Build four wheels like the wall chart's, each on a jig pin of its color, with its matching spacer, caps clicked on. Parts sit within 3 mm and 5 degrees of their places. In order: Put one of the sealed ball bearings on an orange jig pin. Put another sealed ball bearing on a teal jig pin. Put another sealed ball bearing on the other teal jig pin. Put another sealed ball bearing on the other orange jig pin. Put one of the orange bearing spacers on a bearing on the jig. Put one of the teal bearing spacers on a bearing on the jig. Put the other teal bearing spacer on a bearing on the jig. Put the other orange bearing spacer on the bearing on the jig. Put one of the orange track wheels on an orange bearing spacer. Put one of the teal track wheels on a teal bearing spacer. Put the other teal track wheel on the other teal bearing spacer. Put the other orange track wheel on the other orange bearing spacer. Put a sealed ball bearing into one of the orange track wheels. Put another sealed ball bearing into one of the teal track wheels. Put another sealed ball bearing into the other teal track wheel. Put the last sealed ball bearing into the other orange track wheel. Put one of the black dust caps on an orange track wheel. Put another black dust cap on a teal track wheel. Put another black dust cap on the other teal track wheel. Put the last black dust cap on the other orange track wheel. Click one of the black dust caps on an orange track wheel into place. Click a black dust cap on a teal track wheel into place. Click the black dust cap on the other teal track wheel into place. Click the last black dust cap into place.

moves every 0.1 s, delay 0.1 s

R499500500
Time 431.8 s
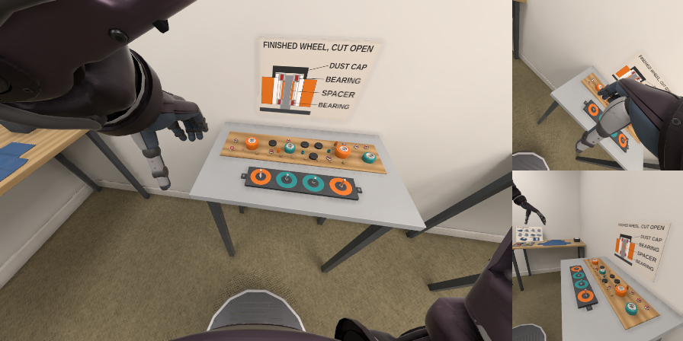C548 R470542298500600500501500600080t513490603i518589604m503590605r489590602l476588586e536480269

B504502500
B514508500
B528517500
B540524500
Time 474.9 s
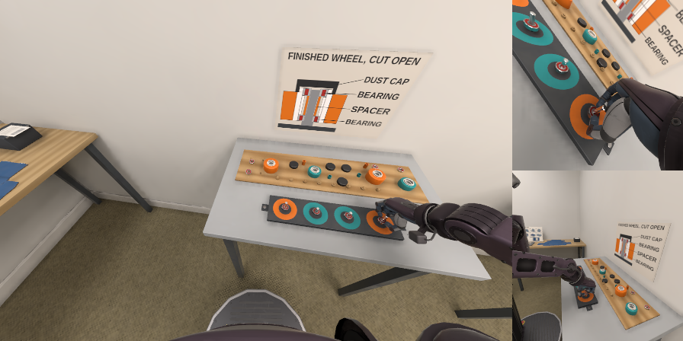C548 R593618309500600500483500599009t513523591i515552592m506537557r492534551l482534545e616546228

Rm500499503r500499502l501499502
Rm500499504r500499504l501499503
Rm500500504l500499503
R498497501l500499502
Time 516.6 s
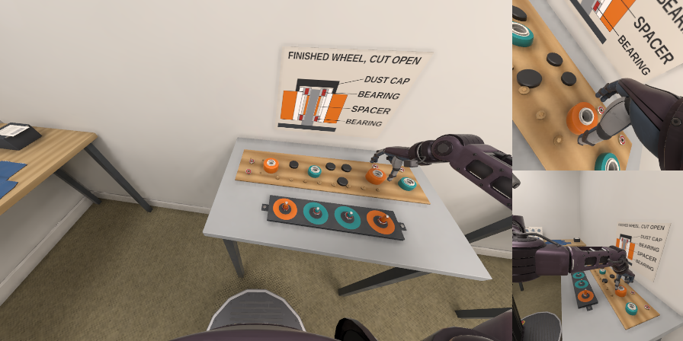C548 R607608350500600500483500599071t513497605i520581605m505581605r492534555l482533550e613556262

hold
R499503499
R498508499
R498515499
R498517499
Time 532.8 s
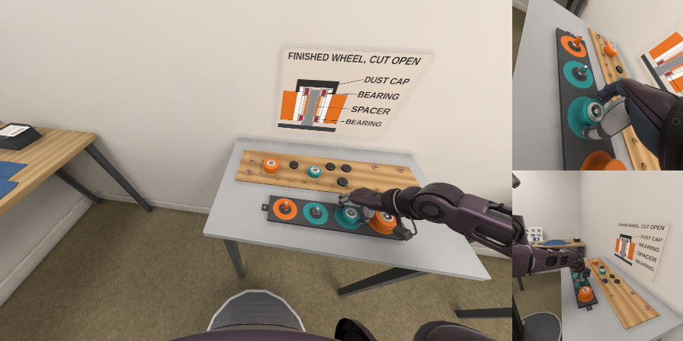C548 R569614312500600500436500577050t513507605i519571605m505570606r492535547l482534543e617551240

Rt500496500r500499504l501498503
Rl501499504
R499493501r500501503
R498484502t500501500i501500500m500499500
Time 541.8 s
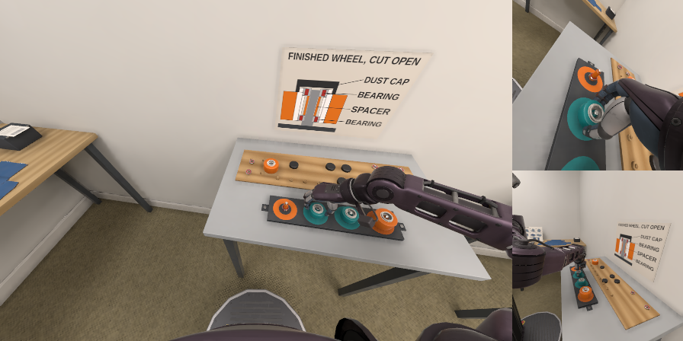C548 R545615316500600500414500551041t512510604i520565605m505564606r492536547l482535543e613560260

Rt500505500i500498500m500498500
Rt500499500i500501500m500501500
Rt500497500i500503500m500503500
Rt500495500i500505500m500505500
Rt500486500i500516500m500517500r500500503l500500502
Rt501490500i500513500m500514500r500499503l500499503
Rr500499506l500498505
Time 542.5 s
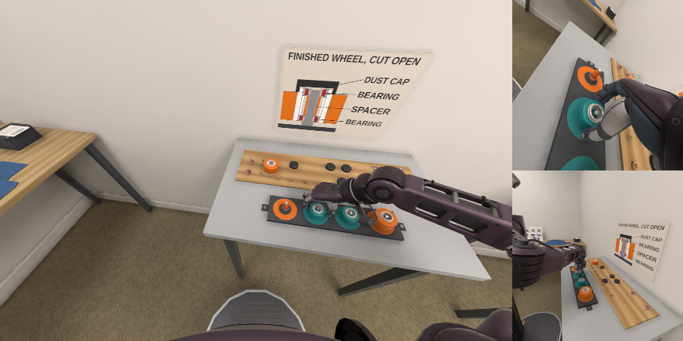C548 R545615316500600500414500551058t512502605i520573606m505572606r492535548l482535543e613560260

R499498499l500499503
R499490500t500501500r500499504l500500502
R497481502l501500502
R489476515r500500502l501500502
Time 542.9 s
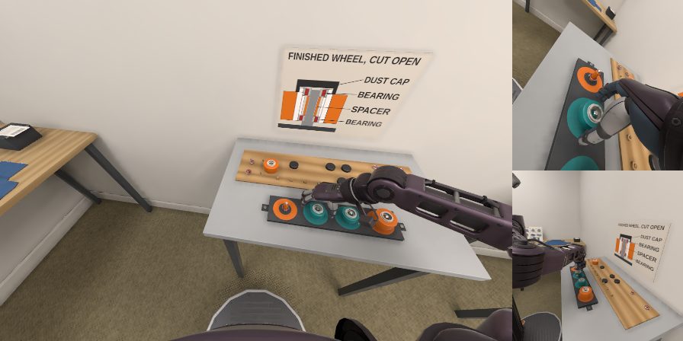C548 R545613316500600500414500551071t513497605i520581605m505581606r492534554l482533548e613559260

R479477530
R471485542l500500501e479503547
R467494547
R466499549
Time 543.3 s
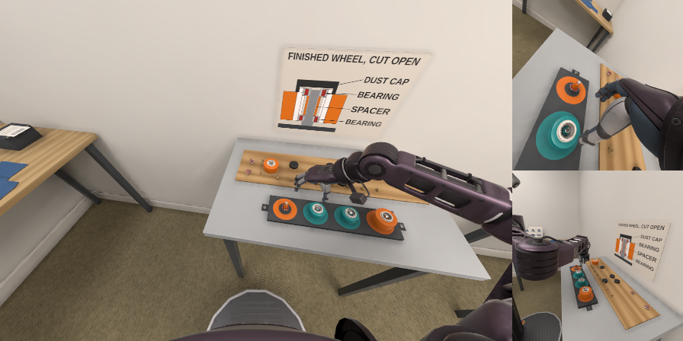C548 R538605326500600500414500551071t512498605i520581605m505581606r492534556l482533550e608560272

R467500549
R467500549
R467500548
R468502545
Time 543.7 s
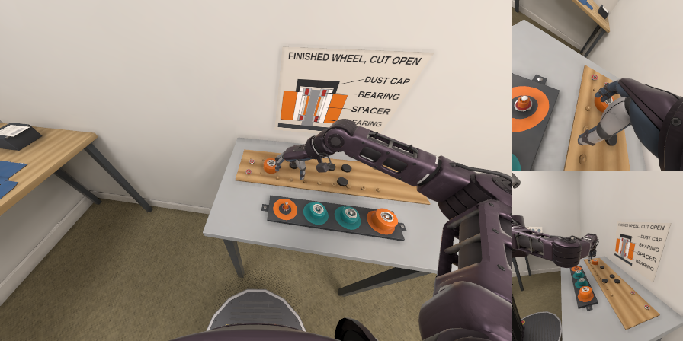C548 R525604346500600499414501550071t512498605i520581605m505581606r492534556l482533550e594562291

R472505541
R481508527
R491509513
R497506504
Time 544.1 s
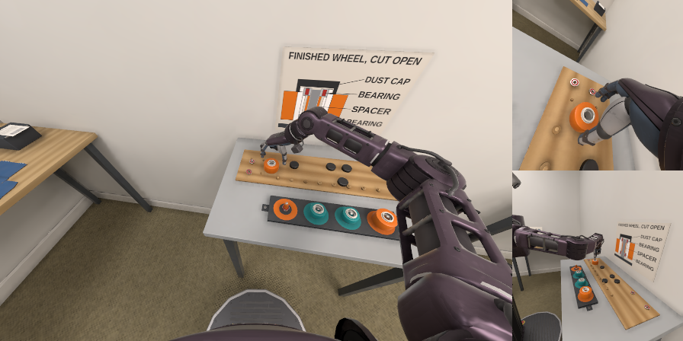C548 R514606362500600499414501550071t512498605i520581605m505581606r492534556l482533550e579564302

hold
R499501499
hold
hold
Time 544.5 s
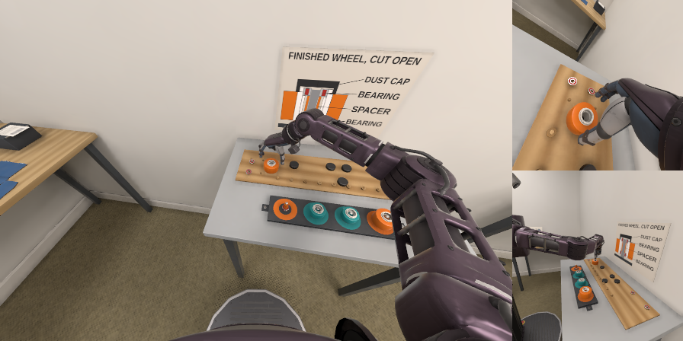C548 R513608364500600500414500551071t512498605i520581605m505581606r492534556l482533550e577565303

hold
R499499499
hold
R499498499
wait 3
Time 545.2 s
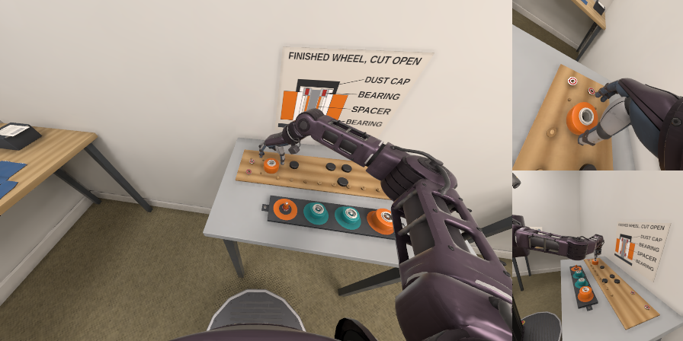C548 R513608363500600500414500551071t512498605i520581605m505581606r492534556l482533550e577565303

R499504498
R499509498e501501499
R499515498
R499517499
R499515499
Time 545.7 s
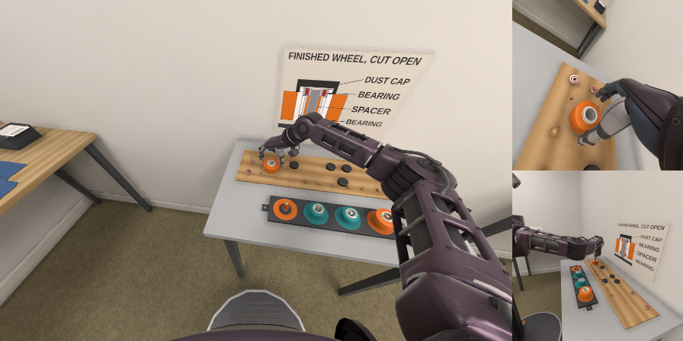C548 R513611363500600500414500551071t512498605i520581605m505581606r492534556l482533550e577566303

R499509500
hold
R499501499
hold
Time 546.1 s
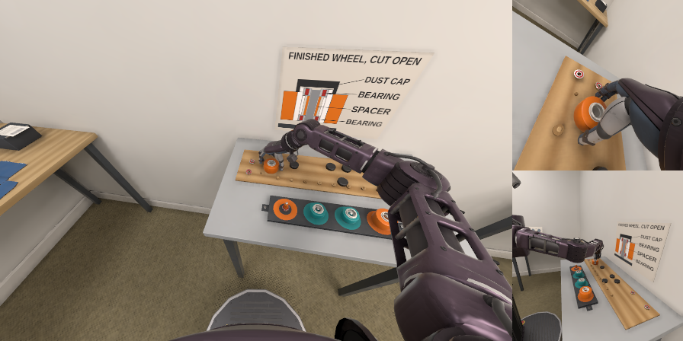C548 R513616363500600500414500551071t512498605i520581605m505581606r492534556l482533550e577568302

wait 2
Rt500504500i500495500m501496500
hold
Rt500504500i500495500m500496500
R499499499t500503500i500495500m500496500
Rt500504500i500495500m500496500
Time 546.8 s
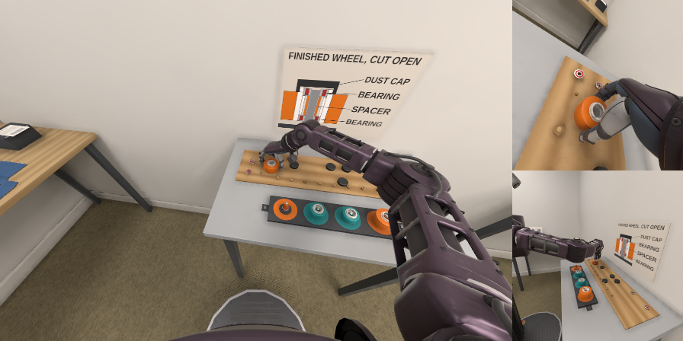C548 R513616363500600500414500551062t513502605i520576605m506578606r492534556l482533550e577568302

Ri500495500m500495500
Rt500503500i500495500m500495500
Rt500499500i499500500m500495500
Rm500495500
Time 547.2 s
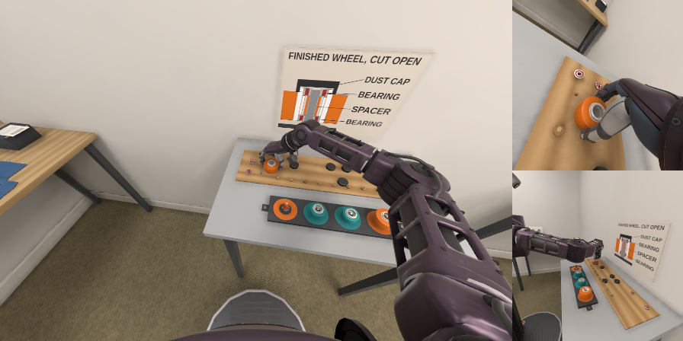C548 R513616363500600500414500551055t513504605i520571605m505572606r492534556l482533550e577568302

Rt500503500i500498500m500499499
Rt501512500i500494500m500496499r500500498l500500499
Rt501520499i500491500m500493499l500500498
R499494499500499500500t501520498i499491499m500492498r500500497l501500498
R499485498i499490499m500491498l501500498
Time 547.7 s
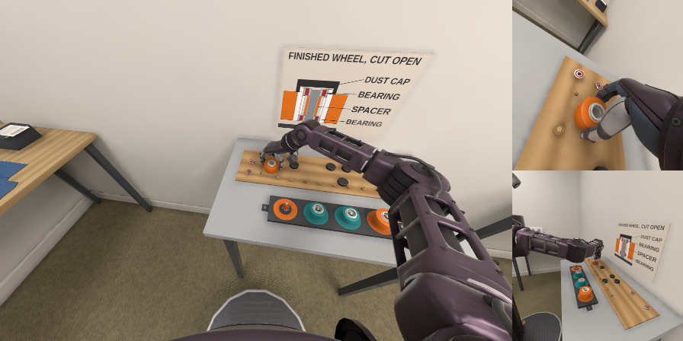C548 R513616363500600500414500551052t513505605i520570605m505570605r492534554l482533549e577568302

R501474490500498500500i499489499m500490498r500500498l501500498
R504467475500498500500r500500498l500500498
R506469460500498500500i499490499r500500498l500500498
R508479449500498500500
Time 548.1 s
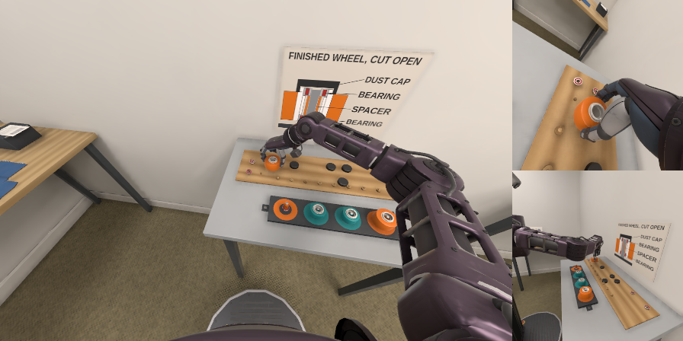C548 R514607359500600500413500549052t513505605i520570605m506570605r492534552l483533547e581564301

R510489443500497500500m500491498r499500498l500500498e534492473
R510496441499497500500e534493470
R510499443499497500500r500500498l500501498
R509502444499497500500
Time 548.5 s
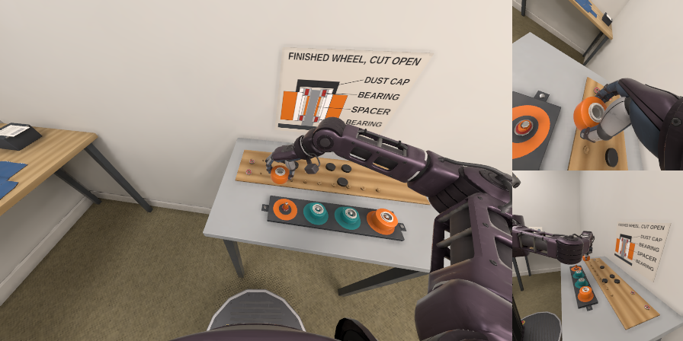C548 R518601338500600501411499546052t513505604i520570605m506569605r492534549l482533544e594561291

R507503456
R504505472499498500500r500501499l500501499
R501505487
R499503495
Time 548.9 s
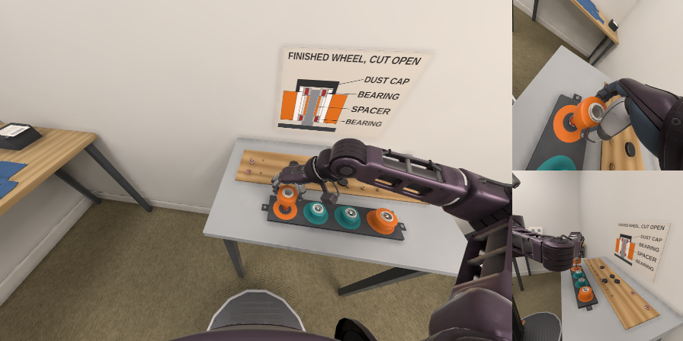C548 R522602320500600501410499543052t513505604i520570605m506569605r492534548l482534543e602560281

hold
Rr499501499
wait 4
R499500500
hold
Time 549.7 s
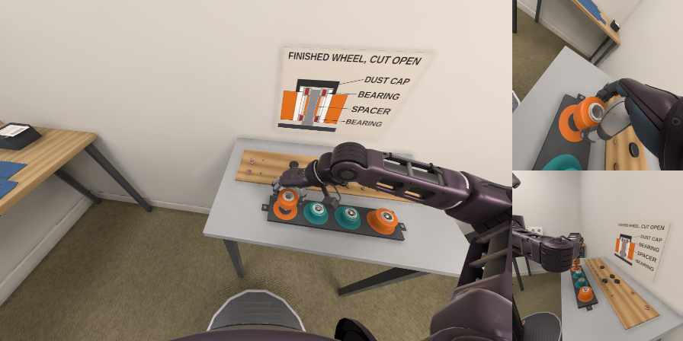C548 R522603319500600500410500543052t513505604i520570605m506569605r491535547l482535542e603561280

R499500500
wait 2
R499502499
R499504499
R499506499
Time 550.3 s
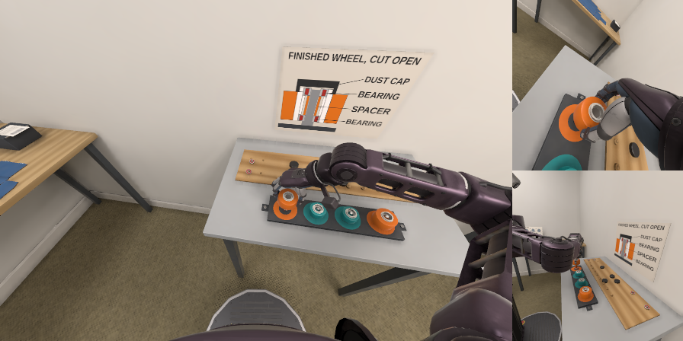C548 R522604319500600500410500543052t513505604i520570605m506569605r491535547l482535542e603561280

R499507500
R499508500
R499510499
R499511499
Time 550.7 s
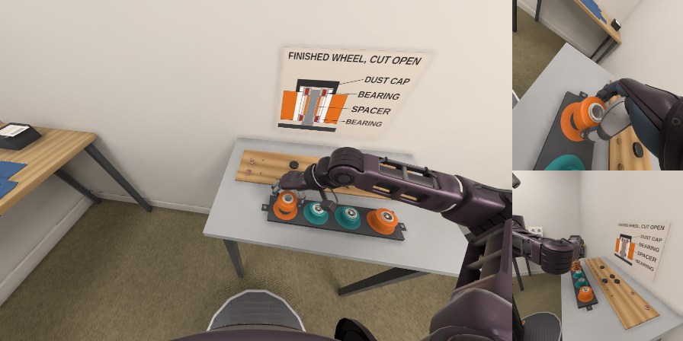C548 R522607319500600500410500543052t513505604i520570605m506569605r491535547l482535542e603562280

R499511499
R499511500
R499510499
R499507499
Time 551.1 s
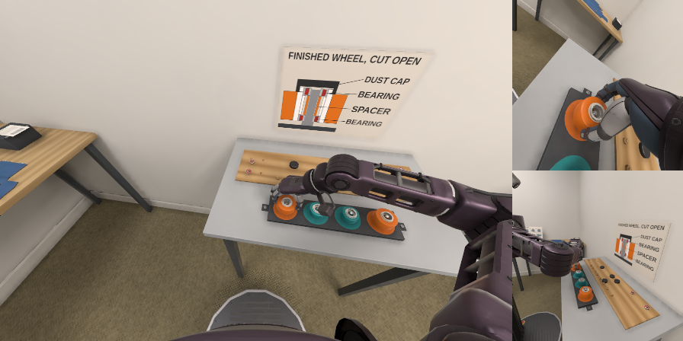C548 R522612319500600500410500543052t513505604i520570605m506569605r491535547l482535542e602565280

hold
hold
Rt500515499i500493499m500494499
Rt500505500i500498500m500498500
Rt500499500i500501500m500501500
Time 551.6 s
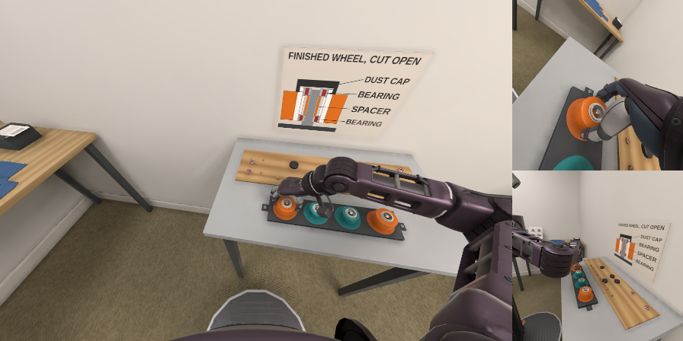C548 R522613319500600500410500543052t513505604i520570605m506569605r491535547l482535542e602565280

Rt500497500i500503500m500503500
Rt500495500i500505500m500505500
Rt500493500i500509500m500509500r500500503l501498502
Rt500497500i500506500m500507500r500499503l500498504
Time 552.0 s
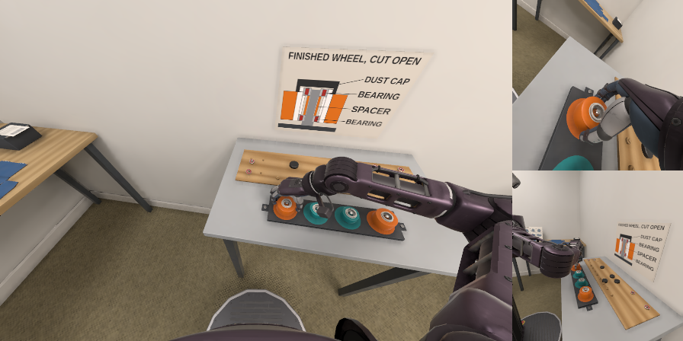C548 R522613319500600500410500543061t512500604i520574605m506574605r491535547l482535542e602565280

Rt500501500r500499506l500499503
R499499500t500502500r500500504l500500505
R499492500r500500503
R499484500r500500502
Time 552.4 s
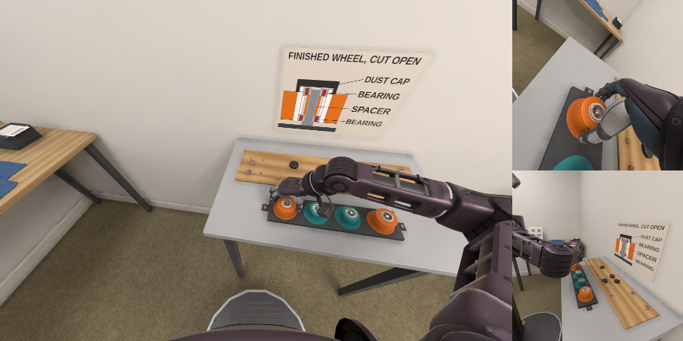C548 R522613319500600500410500543067t513499604i520579605m506580605r491535553l482533548e602565280

R499480499
R499482499r500500501l501500501
R499489500
Rr500499501
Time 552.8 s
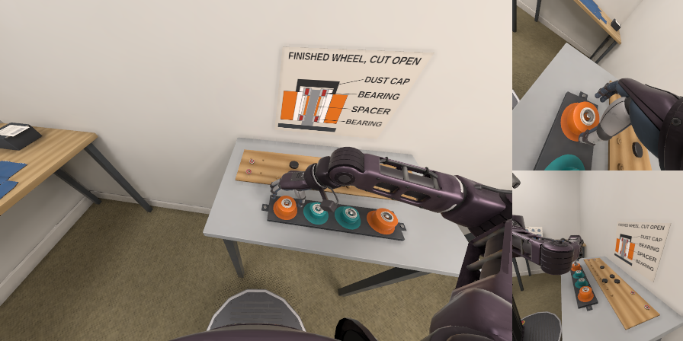C548 R522606319500600500410500543067t513499604i520579605m506580605r491535554l482533550e603563280

hold
R499499499
hold
Ri499501500m499499500
Rt500498500i498503500m499488498
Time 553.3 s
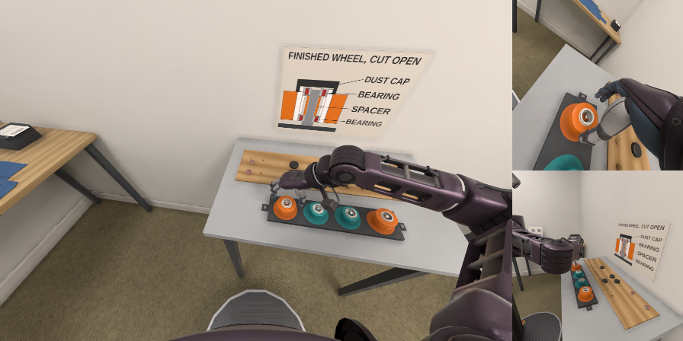C548 R522605319500600500410500543067t513499604i520579605m506580605r491534555l482533550e603562280

Rt500494500i495507500m499467485
Rt500492499i494508499m500462469
Rt500493499m500474464
Ri497502499m501489477
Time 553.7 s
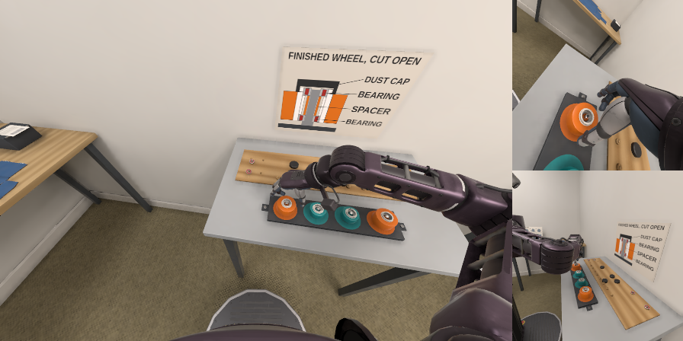C548 R522605319500600500410500543060t512494604i516587605m504547589r491534555l482533550e603562280

hold
Rm500499495
Rm500500496
R496500503501498499500t500508501i500492500m500500497
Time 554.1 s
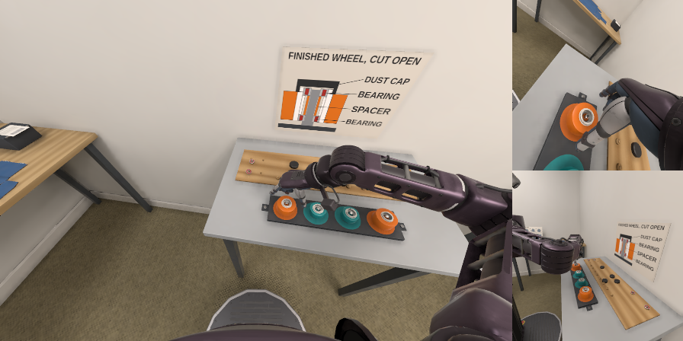C548 R522605319500600500410500543060t512490603i513588604m505536566r491534555l482533550e603562280

R492500508502494499500t500511497i500488496
R485500516504490500500t500512493i500488492
R478500525506487500500t500512487i500489487e482499523
R472500533507485500500t501511489i501490491e474502529
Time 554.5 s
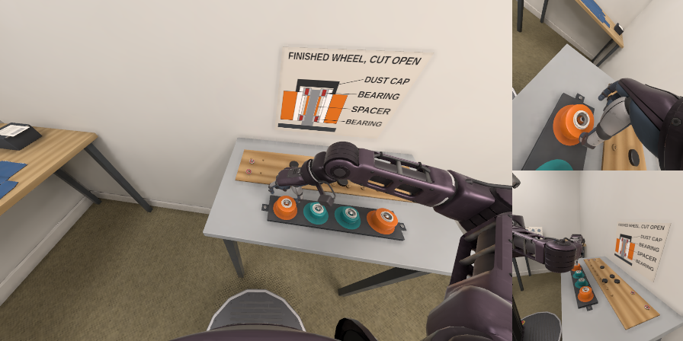C548 R519605322500600503407499536042t513501601i513575600m505536563r491534555l482533550e600563284

R470500536507484500500t501511493i501490495e468504531
R469501537506483500500t500501500i500500499e465506530
R469500537507484500500t500505499i501495499m500500498r500500499l500500499e463505528
R469502537507484500500t500501499i500498500m500500499r501500500l500499500e462505525
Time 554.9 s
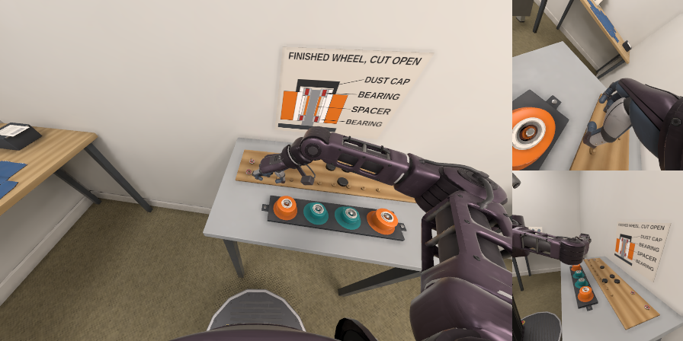C548 R507606337499599511401497513025t514513591i513564591m505536563r491534555l482533550e587564296

R469506537508484500500t500505498i501494499m500500499r500500499l500500499e459506523
R473513532508484500500t500502500i500499501m500500501r500500501l500500501
R477520526507484500500t500502500i500497500r499500500l500501500
R485521516506487500500i499501500r500500501l500500501
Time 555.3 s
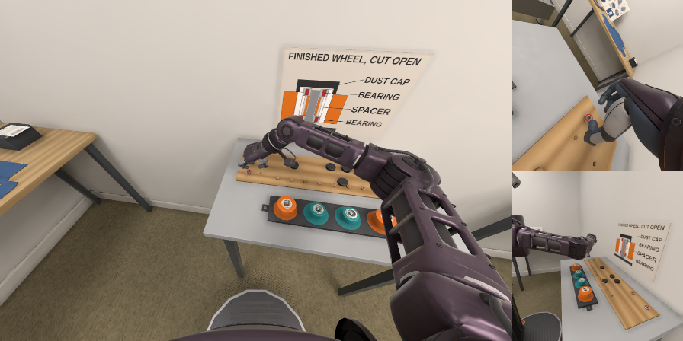C548 R495609352495598520401497489019t513516590i514560591m505536562r492534555l482533550e571567306

R493515507505491500500i500501500
R498508501504495500500
R500503500502498500500
hold
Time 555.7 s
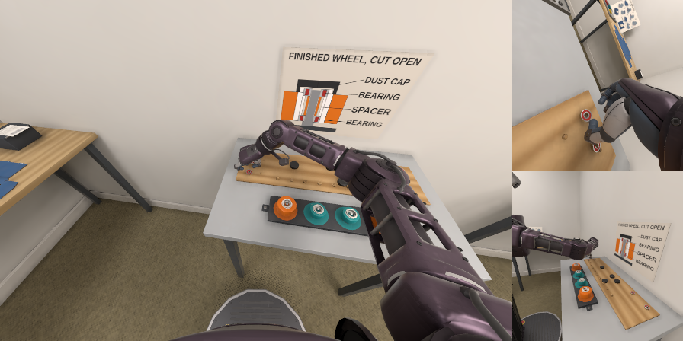C548 R491615357491596525403498475019t513517590i514561591m505536562r492534556l482533550e564571307

R499500499
hold
hold
hold
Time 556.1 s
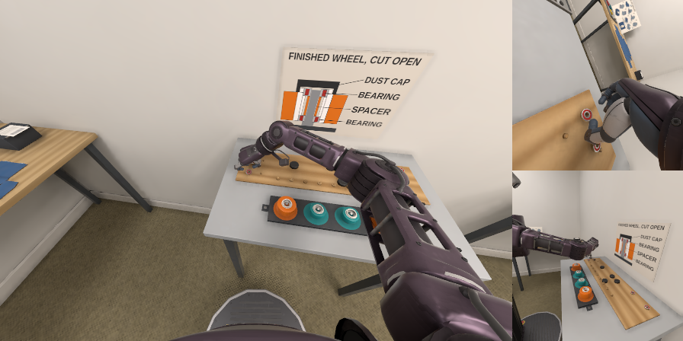C548 R491615357491596526403498475019t513517590i514561591m505536562r492534556l482533550e563571307

hold
R500503499501499503500
R500507500503499506500
R499511501502499505500
R498511502501500502500
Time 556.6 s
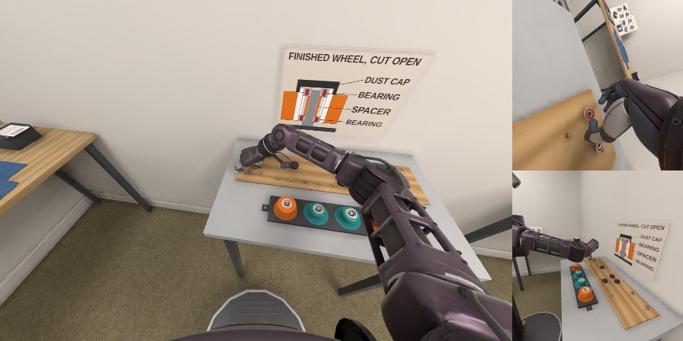C548 R492617357486595528404493474019t513517590i514561591m505536562r492534556l482533550e565573306

R497509502
R498505501
R499502500
hold
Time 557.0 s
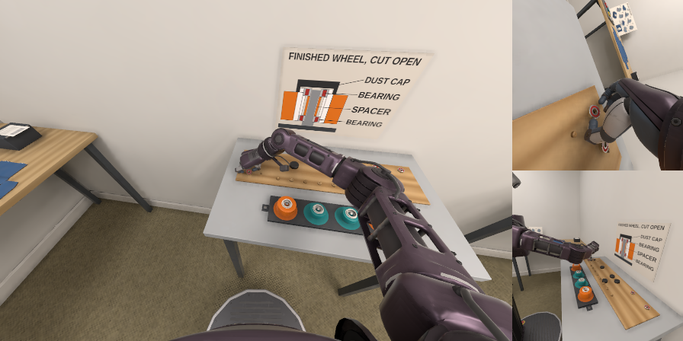C548 R491621358485595528404493474019t513517590i514561591m505536562r492534556l482533550e563576306

hold
hold
hold
R499499498
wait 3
Rt501505500i501495500
hold
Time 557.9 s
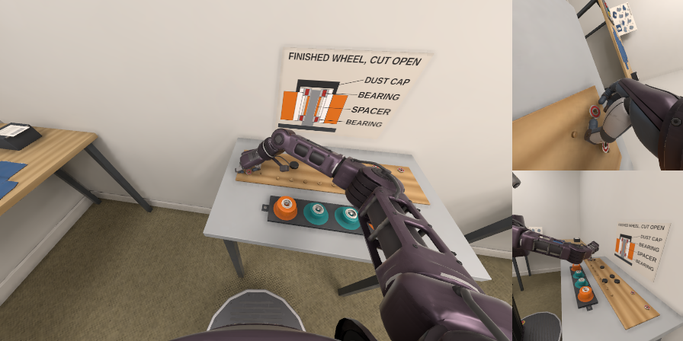C548 R491621358485595528404493474019t513517590i514561591m505536562r492534556l482533550e563576306

Ri500495500
Ri500495500
Rt500501500i500495500
Rt500502500i501495500
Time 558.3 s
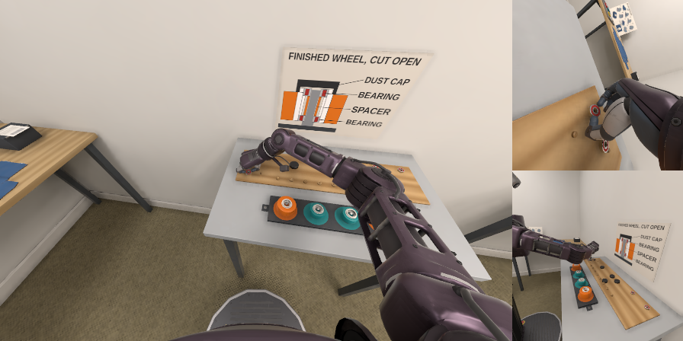C548 R491621358485595528404493474011t514522590i514555592m505536562r492534556l482533550e563576306

Rt500499500i500499500
Rt500502499i500498498m500500499r500500499l500500499
Rt501504498i501496497m500500497r500500497l501500498
hold
